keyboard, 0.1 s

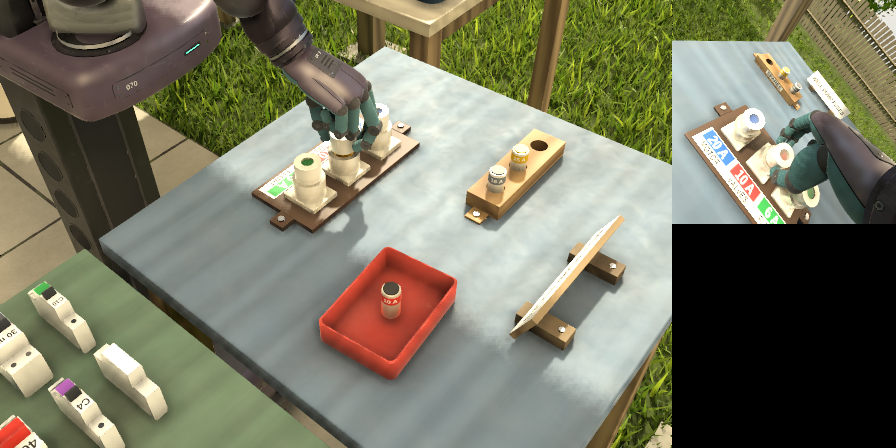R -17 591 758, 0 100 -1, 94 0 -35, 32, tips 15 23 124, 24 70 125, 7 70 126, -10 40 66, -22 39 59. Camera 659, -3 71 71, 100 5 0

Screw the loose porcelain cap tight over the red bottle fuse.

> x17
